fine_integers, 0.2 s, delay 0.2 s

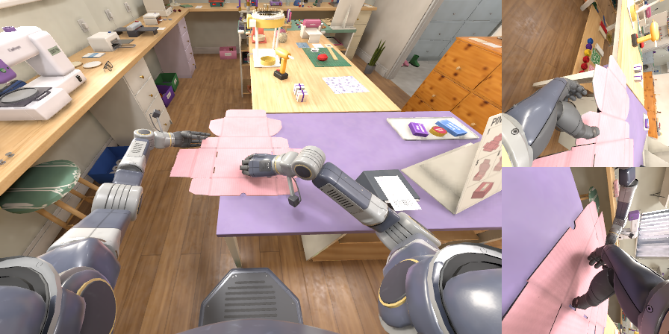R 483 -41 811, 58 1 -81, 1 100 2, 86, tips 11 -5 123, 13 101 123, 3 92 125, -12 91 122, -28 92 108. L 692 187 804, -4 -100 -7, -81 -1 59, 75, tips 15 -2 124, 21 -92 126, 4 -92 125, -12 -93 121, -27 -93 108. Base. Head -2 51. Camera 106 -3 1311, 62 -2 -78, -3 -100 0
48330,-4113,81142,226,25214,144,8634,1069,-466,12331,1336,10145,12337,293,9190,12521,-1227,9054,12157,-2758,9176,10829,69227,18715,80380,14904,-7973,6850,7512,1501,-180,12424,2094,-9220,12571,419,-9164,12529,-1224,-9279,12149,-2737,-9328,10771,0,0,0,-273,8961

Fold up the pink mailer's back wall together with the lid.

48231,-3877,79709,-27,25459,-345,7108,1484,534,12433,2043,9465,12556,450,9157,12525,-1231,9035,12158,-2751,9173,10870,70358,15298,80354,14936,-7964,6844,7567,1520,-137,12395,2095,-9238,12569,417,-9182,12531,-1230,-9322,12151,-2726,-9345,10796,2,-1,2,-276,8961
